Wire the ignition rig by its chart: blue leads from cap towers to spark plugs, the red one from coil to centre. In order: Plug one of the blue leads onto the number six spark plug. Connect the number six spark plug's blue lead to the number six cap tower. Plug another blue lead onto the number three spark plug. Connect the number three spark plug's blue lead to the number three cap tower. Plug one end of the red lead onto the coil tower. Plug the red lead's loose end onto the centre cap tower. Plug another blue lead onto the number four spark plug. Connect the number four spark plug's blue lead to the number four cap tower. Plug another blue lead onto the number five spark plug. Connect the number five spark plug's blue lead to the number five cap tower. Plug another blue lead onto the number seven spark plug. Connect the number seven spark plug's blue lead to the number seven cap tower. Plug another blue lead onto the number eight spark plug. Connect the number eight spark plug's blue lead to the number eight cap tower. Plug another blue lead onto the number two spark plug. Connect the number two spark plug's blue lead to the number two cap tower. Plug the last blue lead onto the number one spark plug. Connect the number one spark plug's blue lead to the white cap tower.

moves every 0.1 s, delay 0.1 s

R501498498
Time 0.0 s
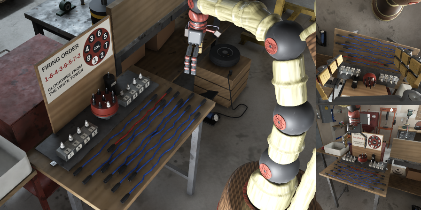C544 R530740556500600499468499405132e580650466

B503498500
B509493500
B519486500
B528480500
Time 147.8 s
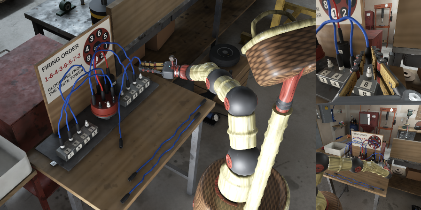C544 R473825653404507527527500596016e557760549

R500513499499499498500
R500518499
R500517499500500499500
R501517498500500498500
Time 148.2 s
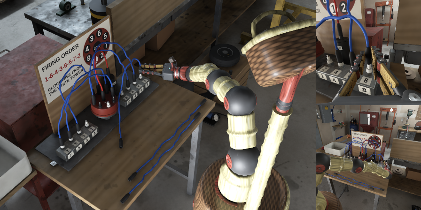C544 R472831653404509526526501597016e557764551

R502521496499500496500
R503528495498500494500
R503530495497501494500
R503531494
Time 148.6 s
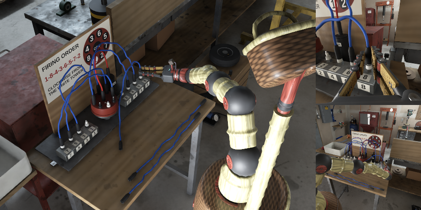C544 R472832653404509525525498597016e556766553

R503529495496501494500
R503520495496500495500
R503510496497500497500
R502502497498500498500
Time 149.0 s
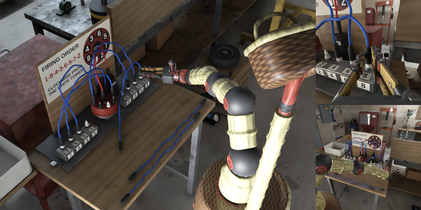C544 R472834653404509526526499597016e556766553

R502495498498500500500
R502493498499500500500
hold
hold
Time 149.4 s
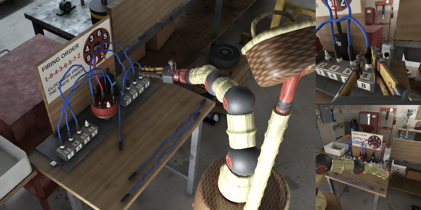C544 R472833653404509526526501597016e557764552

R502493498501500500510
R502493498501500500509
hold
R502493498500500500500
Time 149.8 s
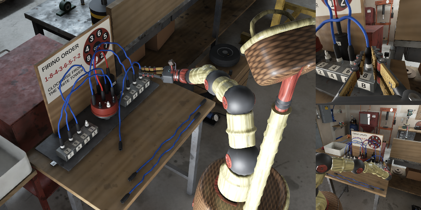C544 R472833653404509526526500597019e557763552

hold
hold
R505498498
R514492495
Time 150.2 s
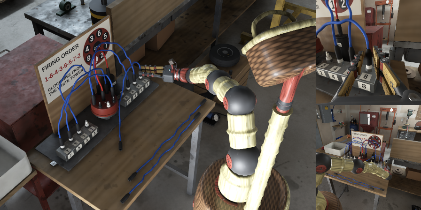C544 R473832653404510526526501597025e557763552

R523484489503499499500
R528476482508496496500
R522475474516492491500
R506481468525487486500
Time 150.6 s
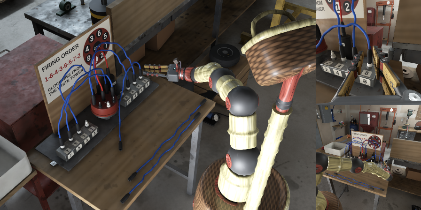C544 R483825647403512523521489597025e562754547

R492489464531482483500
R486491464533480483500
R487491464533479485500
R488491463533478486500
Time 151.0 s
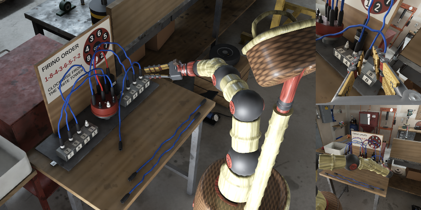C544 R478821633404527507491446584025e561747540

R489491464533477487500
R488491465533475488500
R488493465533474489500
R488494466533473490500
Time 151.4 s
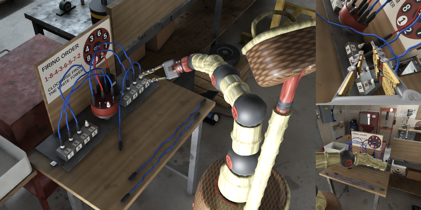C544 R474819621409541495462422550025e558741533

R488495466532473491500
R489495467530472492500
R490497467529471493500
R489498467529469494500
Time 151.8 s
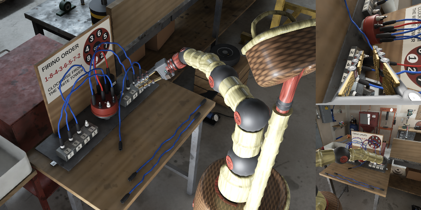C544 R469818606421559482443419488025e555737526

R489499467528468495500
R489500467527468495500
R490503467525468495500
R490503468524467496500
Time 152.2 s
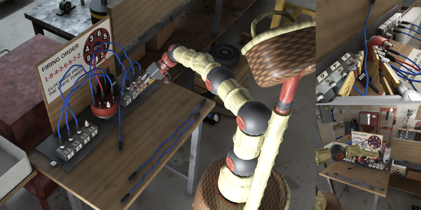C544 R464819593435572475455438436025e551735520

R490504469523466496500
R490506469523465497500
R490507469521464497500
R491508468520463497500
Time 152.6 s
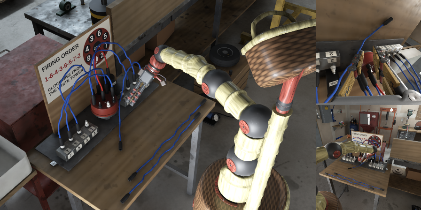C544 R460821583450582473487462409025e546734515

R490509469519463497500
R490510470518462498500
R490510470516462498500
R491511470515462498500
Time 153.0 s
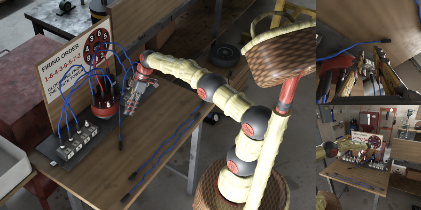C544 R456826571467591474536486408025e541733510

R491511470515461497500
R491511471514461497500
R491510471513461497500
R491510471512460497500
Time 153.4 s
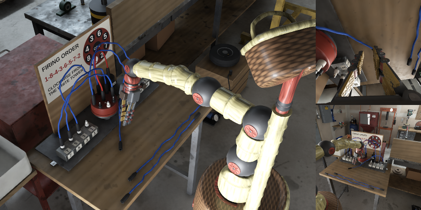C544 R452831559484597480579500439025e536734504

R491510472511461497500
R491510474509462497500
R493508478507468497500
R495505484506476498500
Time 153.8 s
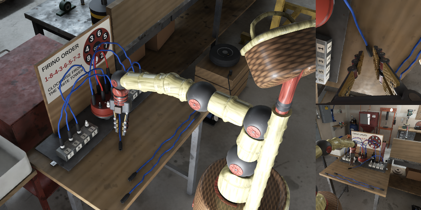C544 R448836549497599489599501489025e532734499

R497502490504486499500
R500500495501494500500
hold
hold
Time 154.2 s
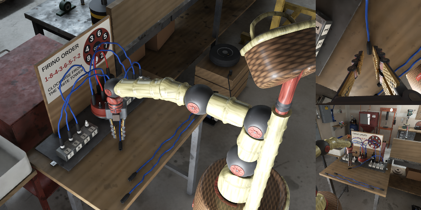C544 R447837545500600493600500507025e531734497

R501499500500500500500
hold
R501500499
R501507499
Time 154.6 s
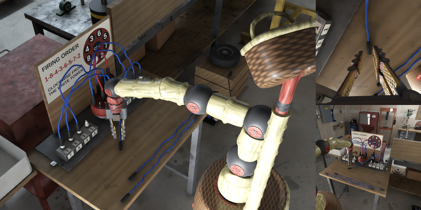C544 R447838545500600493600500507025e531734497

R501516499
R502527499
R502531499
R502528499
